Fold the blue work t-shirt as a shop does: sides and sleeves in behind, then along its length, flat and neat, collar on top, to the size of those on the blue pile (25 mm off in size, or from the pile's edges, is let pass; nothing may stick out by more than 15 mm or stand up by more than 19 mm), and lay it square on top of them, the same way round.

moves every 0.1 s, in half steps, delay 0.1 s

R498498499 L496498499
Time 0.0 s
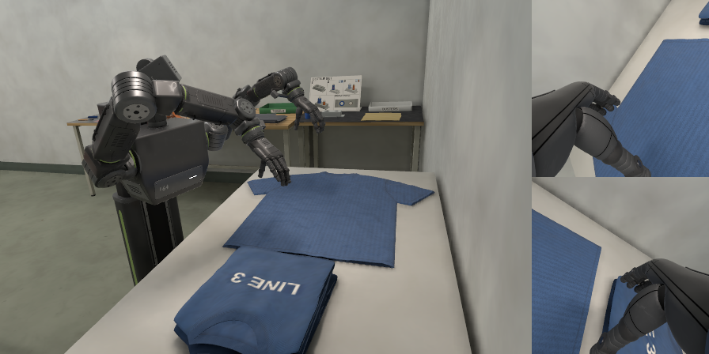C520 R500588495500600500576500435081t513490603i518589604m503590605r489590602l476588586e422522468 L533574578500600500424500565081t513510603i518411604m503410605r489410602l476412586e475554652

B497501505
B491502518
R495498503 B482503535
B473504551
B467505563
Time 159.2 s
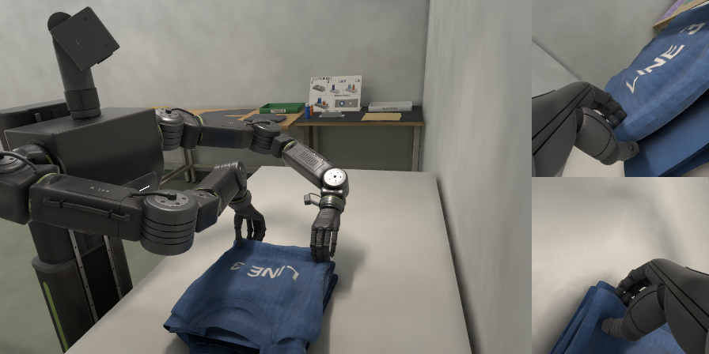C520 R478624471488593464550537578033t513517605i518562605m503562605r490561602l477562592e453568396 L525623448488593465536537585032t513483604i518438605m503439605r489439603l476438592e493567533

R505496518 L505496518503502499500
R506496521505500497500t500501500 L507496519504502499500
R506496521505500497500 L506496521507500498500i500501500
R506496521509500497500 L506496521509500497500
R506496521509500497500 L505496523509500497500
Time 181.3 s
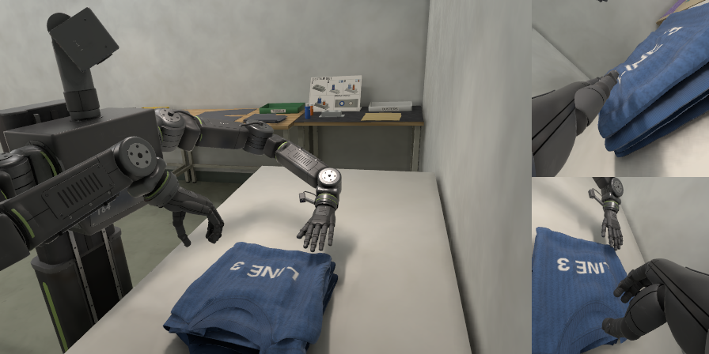C520 R463583405500600500590500544030t513518605i517560605m503561605r490561602l477563592e403549331 L523627459488593465529537588026t547413562i523378580m504371585r485378582l467397571e487569541

L405504444509500497500
L425526459
L452540474
L475550488
L489552494e505520485
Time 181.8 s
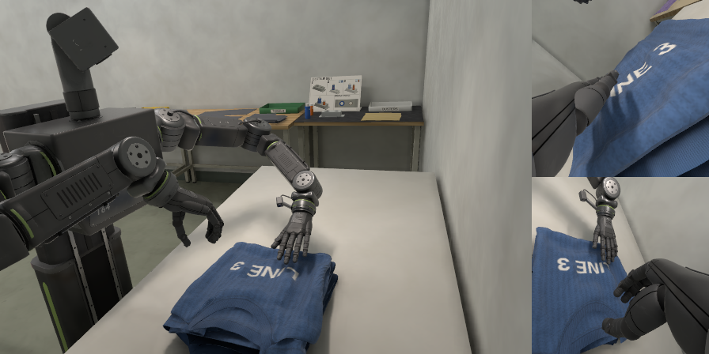C520 R463583405500600500590500544030t513518605i517560605m503561605r490561602l477563592e403549331 L508628451490595471530531590026t547413562i523378580m504371585r485378582l467397571e486568543

L496550499
L498544499501502498500
L499534502
L497526501
Lm500501501
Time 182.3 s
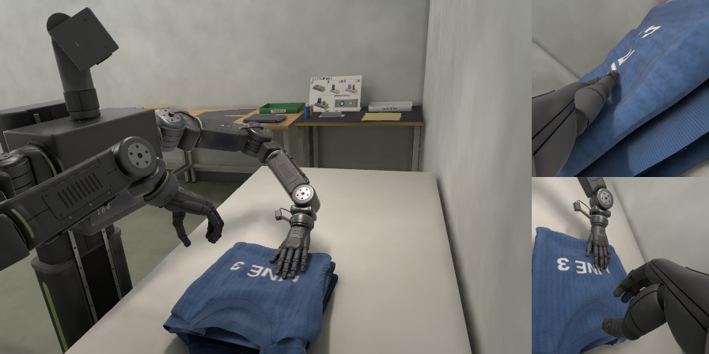C520 R463583405500600500590500544030t513518605i517560605m503561605r490561602l477563592e403549331 L507637450490595471530531590027t547413562i523378579m504370585r485378581l467397571e487572541

hold
Li500501501m500502502
hold
Li500502501m500502502r499501502
Li500503502m500502502
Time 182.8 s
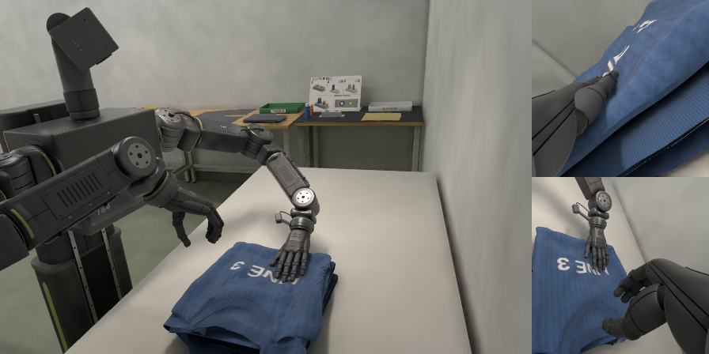C520 R463583405500600500590500544030t513518605i517560605m503561605r490561602l477563592e403549331 L507639450490595470531531590026t547413562i523378580m504371585r485378581l467397571e487573540

Li500503503
Lr500501500
Li500502503r500499499
Li500501502
Li500501501r500499498
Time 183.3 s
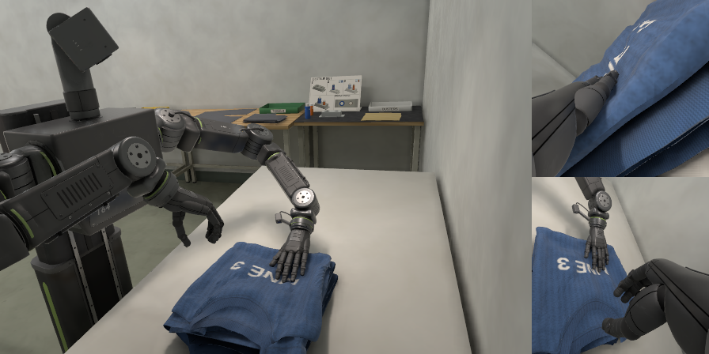C520 R463583405500600500590500544030t513518605i517560605m503561605r490561602l477563592e403549331 L507639450490595471531531590025t547413562i522380582m503372586r485378582l467397571e487573540

Lr500499498
Lr500500499
L498496499r500501501
L498480499502500501500i500500501
L498460499
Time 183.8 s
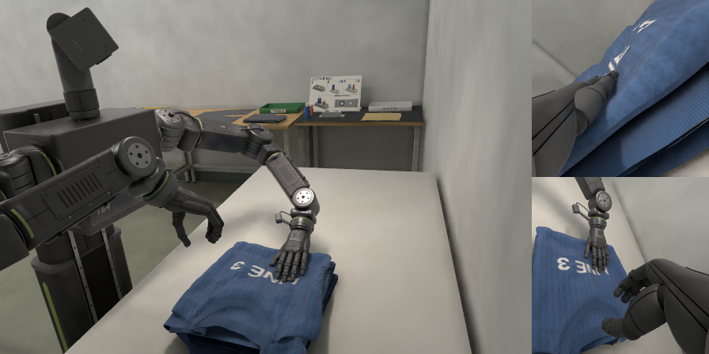C520 R463583405500600500590500544030t513518605i517560605m503561605r490561602l477563592e403549331 L507639450490595471531531590025t547413562i522380582m503372586r485378581l467397571e487573540

L500442500i500500501
L501434498i500500499m500500501
L507434485i500499498m500499499
L516440469i500500499
L529454448i500501500
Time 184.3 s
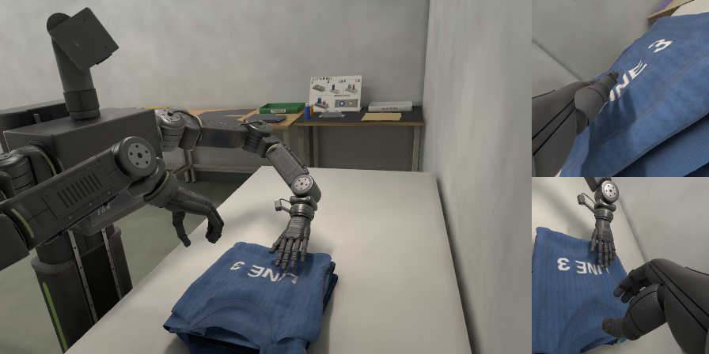C520 R463583405500600500590500544030t513518605i517560605m503561605r490561602l477563592e403549331 L507628449490595471531530590024t547413562i522381584m503372586r485379582l467397571e487568542

L540470433503500499500e540502439
L545492424i500497496e543510426
L545512426
L532532445
L519546466
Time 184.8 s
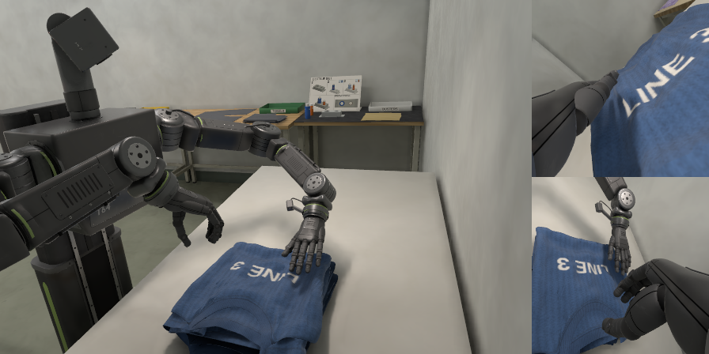C520 R463583405500600500590500544030t513518605i517560605m503561605r490561602l477563592e403549331 L516626435490596473531529591024t547413562i522382584m503371585r485379582l467397571e494570529

L507554485i500501500
L501554496i500498497
L498548499
L497542501i501496495
L498532499
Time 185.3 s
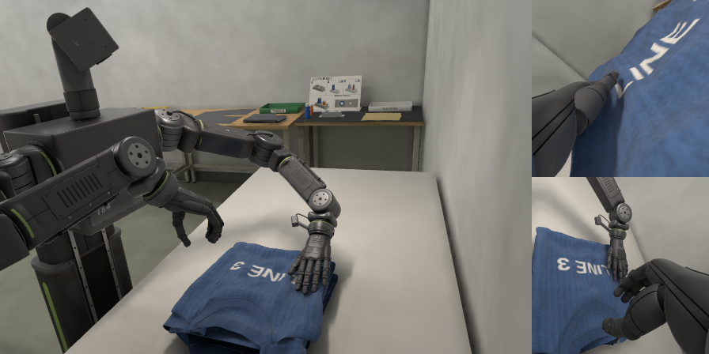C520 R463583405500600500590500544030t513518605i517560605m503561605r490561602l477563592e403549331 L517636433490596472531529591024t547413562i522382585m503371585r485378582l467397571e494576525

L497526501
Li500500499
Li500500499
Li500500498
L498498499i500499498
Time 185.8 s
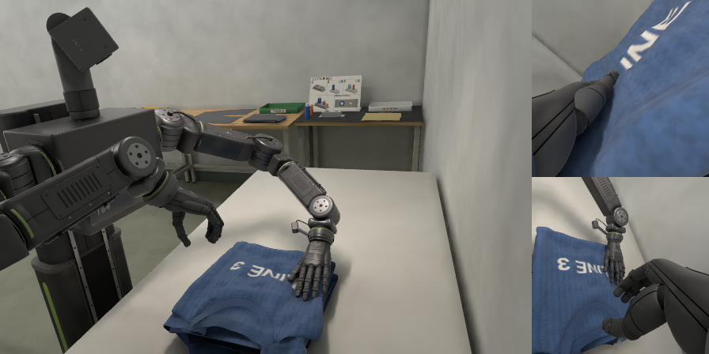C520 R463583405500600500590500544030t513518605i517560605m503561605r490561602l477563592e403549331 L517639433490595472531530590024t547413562i522382584m503371585r485378581l467397571e494578524

L498480499i501496494m500500501
L498460499i501499496r501501501
L498442499i501499496e509464511
L499434497i500499497
L495434488502500501500i500499500
L490440474502500501500i500501502r499500500
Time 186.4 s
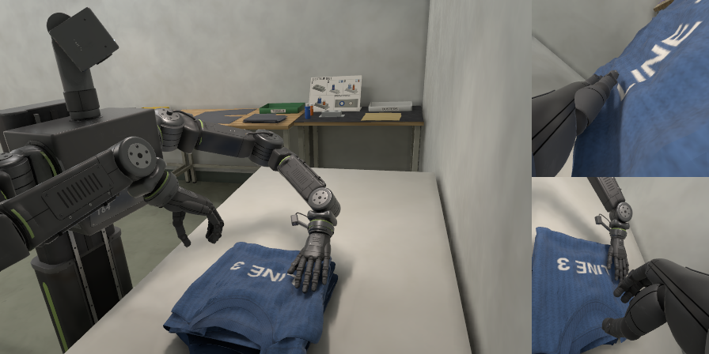C520 R463583405500600500590500544030t513518605i517560605m503561605r490561602l477563592e403548331 L517632433491596472531529591025t547413562i523380580m503371586r486379582l467397571e495574526

L481454454i500501502
L478470438503500499500
L475492429
L476512431
L480532450
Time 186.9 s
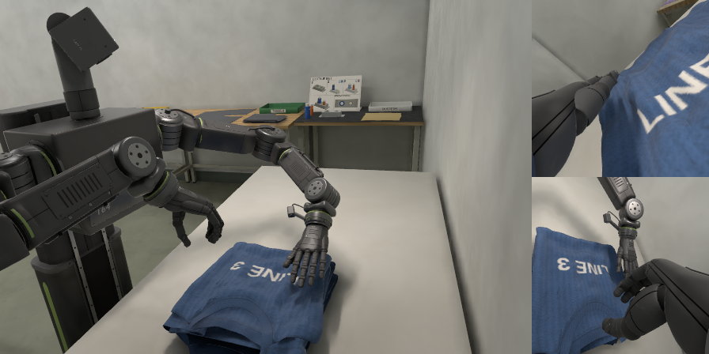C520 R463583405500600500590500544030t513518605i517560605m503561605r490561602l477563592e403548331 L514624423491596474531528591025t547413562i523380581m503371586r485379582l467397571e498571519

L487544469
L492552487e499524477
L495552496
L498548499
L497542501
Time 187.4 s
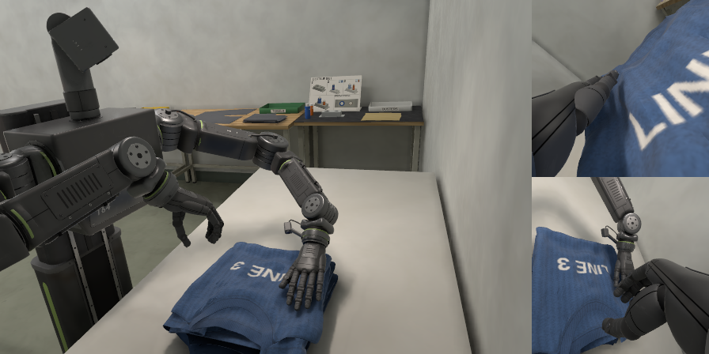C520 R463583405500600500590500544030t513518605i517560605m503561605r490561602l477563592e403549331 L512633418491596474531528591025t547413562i523380582m503371586r485379582l467397571e498575514

L497534501
L497524501
L497516501
Lm500500499
hold
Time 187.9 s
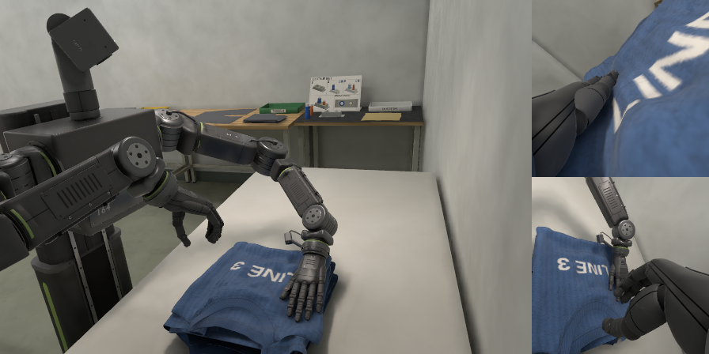C520 R463583405500600500590500544030t513518605i517560605m503561605r490561602l477563592e403549331 L512639418491596474531528591025t547413562i523379581m503371585r485379582l467397571e497578513

Lm500500499
Lm500500499
Lm500500498
Lm500500498
Lm500500497
hold
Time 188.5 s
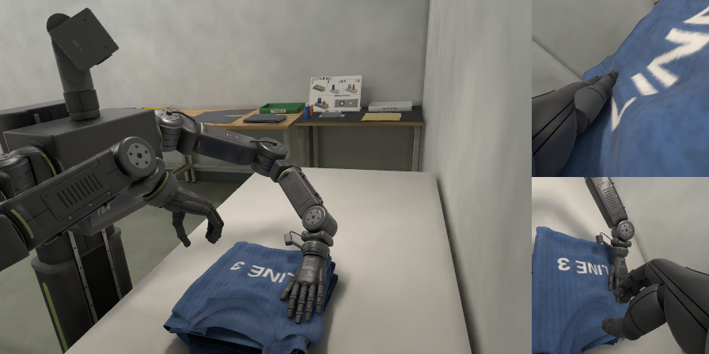C520 R463583405500600500590500544030t513518605i517560605m503561605r490561602l477563592e403549331 L512639418491596474531528591025t547413562i523380581m503372587r485379582l467397571e497578513

Lm500498494
hold
Lm500499499
Lm500501503
Lm500501503
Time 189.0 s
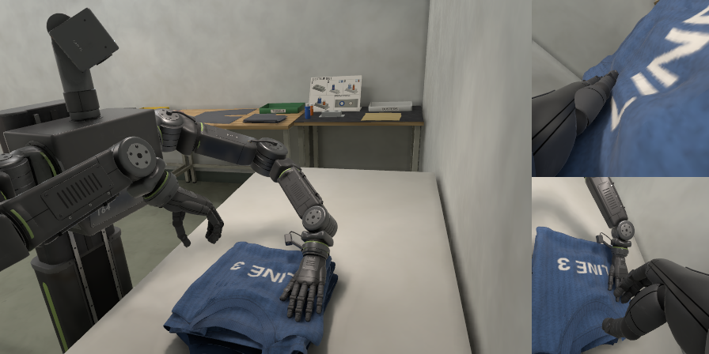C520 R463583405500600500590500544030t513518605i517560605m503561605r490561602l477563592e403549331 L512639418491596474531528591026t547413562i523380581m503370582r485379582l467397571e497578513

L497486501m500502504
L497464501503500499500
L497446501m500500501
L498434499
L494434494
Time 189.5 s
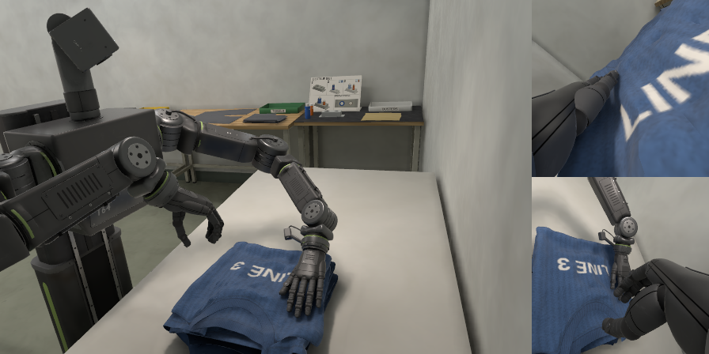C520 R463583405500600500590500544030t513518605i517560605m503561605r490561602l477563592e403549331 L512633418491596475531527591025t547413562i523380581m503371585r485379582l467397571e498575515

L490436484e512466495
L483448467e512474481
L476462450e515476465
L469482440
L470502438
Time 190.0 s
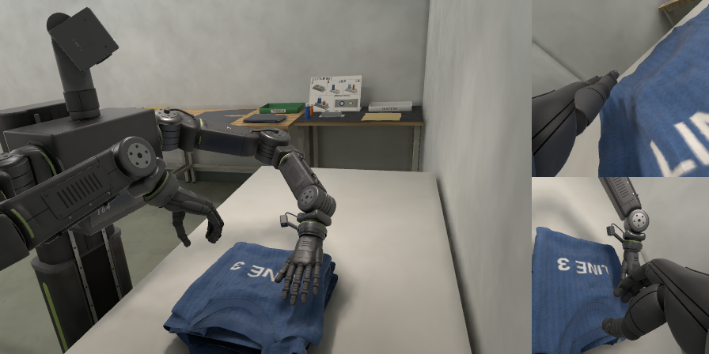C520 R463583405500600500590500544030t513518605i517560605m503561605r490561602l477563592e403548331 L510624413491596475531526591025t547413562i523380581m503371585r485379582l467397571e500570513

L475522448
L482542465
L489552482
L494554492498500499500
L496550499
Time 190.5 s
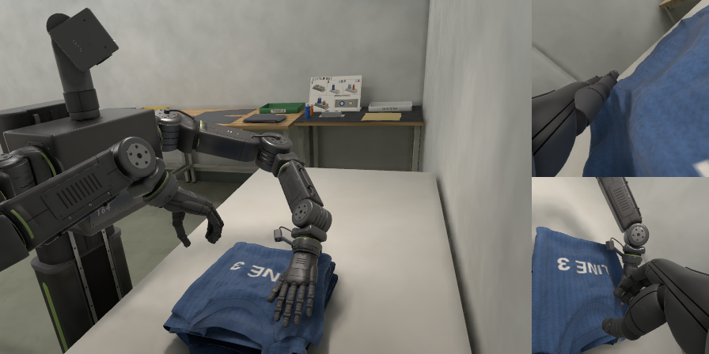C520 R463583405500600500590500544030t513518605i517560605m503561605r490561602l477563592e403549331 L506630405491596475531526591025t547413562i523380581m503371585r485379582l467397571e501572505

L497546501
L497538501
L497530501
L500518500
L499510502
